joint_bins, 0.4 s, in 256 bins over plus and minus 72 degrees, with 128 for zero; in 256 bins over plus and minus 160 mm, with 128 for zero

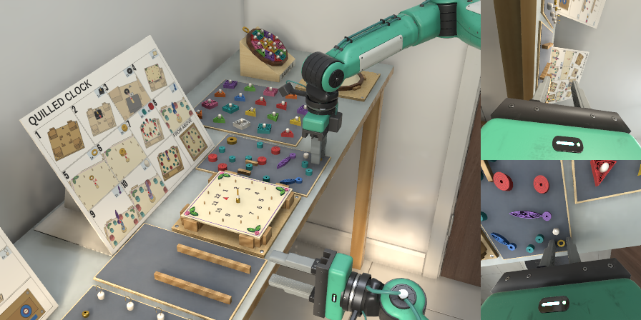R joints 84 50 -95 109 83 -82 60, 544 -236 18, 0 0 -100, 0 -100 0, 23. L joints -10 33 -36 137 -56 -52 158, 476 188 59, 100 1 1, -1 0 100, 44. Torso joints 547. Base. Camera 207 874 768, 36 -75 -55, -91 -42 -3

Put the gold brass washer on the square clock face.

128 128 128 128 129 128 128 27 128 128 128 128 128 128 128 103 128 128 128 128
